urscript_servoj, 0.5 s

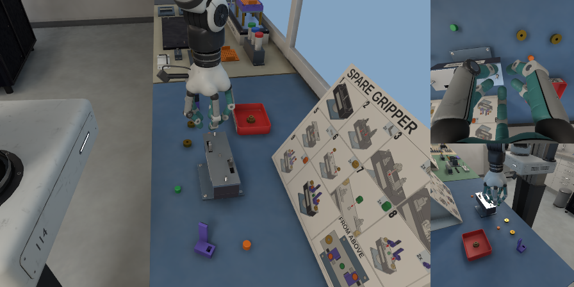R joints -47 26 117 -1 37 13, 380 342 124, 0 -1 -100, 82 57 0, 34, tips 0 -25 147, 24 -8 147, 15 20 146, -15 20 146, -23 -7 146. Torso joints 760. Camera 364 -261 548, 4 77 -64, 100 -6 0
servoj([-0.8202, 0.4606, 2.0339, -0.0107, 0.6496, 0.2221])
rq_move(201)
set_thumb([0.000, -0.025, 0.147])
set_index([0.024, -0.008, 0.147])
set_middle([0.015, 0.020, 0.146])
set_ring([-0.015, 0.020, 0.146])
set_little([-0.023, -0.007, 0.146])
set_torso([0.760])

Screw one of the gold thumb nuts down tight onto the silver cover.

servoj([-0.9876, 0.6362, 1.8487, -0.0051, 0.6543, -0.5212])
rq_move(200)
set_thumb([0.000, -0.026, 0.146])
set_middle([0.015, 0.020, 0.147])
set_little([-0.024, -0.008, 0.146])
